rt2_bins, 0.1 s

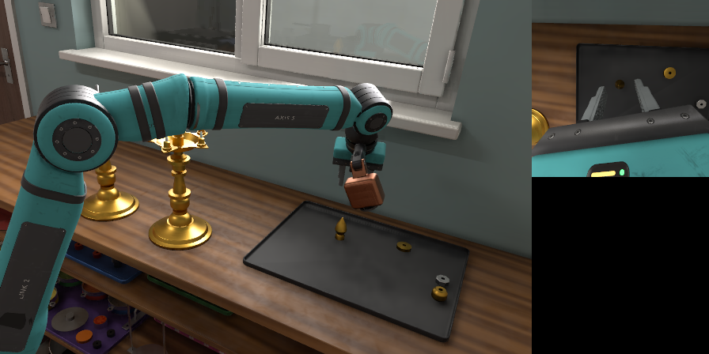R 515 -684 170, 39 -4 -92, -9 -100 0, 50. Base. Camera -474 -572 622, 90 9 -42, 13 -99 6

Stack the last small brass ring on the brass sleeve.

0 127 112 118 127 128 125 140 128 128 128
